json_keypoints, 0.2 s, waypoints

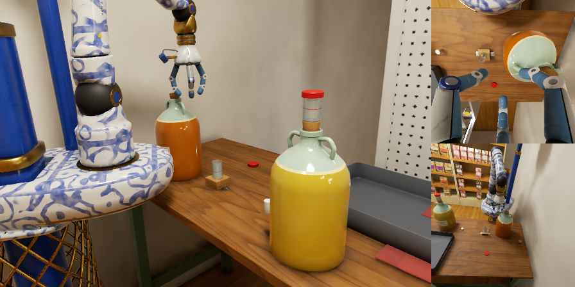R 311 210 1063, 0 1 -100, 0 100 1, 63, tips 0 -38 147, 34 20 147, -35 20 147. Base. Camera 205 -844 1208, 16 94 -30, 98 -19 -5
{"arm": {"points": [310.5, 209.0, 1182.6, 310.9, 169.1, 1062.1, 310.8, 251.8, 1063.1], "thumb": [0.0, -38.4, 146.9], "index": [34.4, 20.1, 147.1], "middle": [-34.6, 19.8, 146.9]}, "base": [0.0, 0.0, 0.000]}

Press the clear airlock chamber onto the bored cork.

{"arm": {"points": [332.7, 179.0, 1141.0, 333.6, 139.8, 1020.7, 333.6, 219.7, 1021.2], "thumb": [0.0, -38.5, 146.8], "index": [33.2, 19.4, 147.0], "middle": [-33.2, 19.1, 146.7]}, "base": [0.1, 0.0, 0.000]}
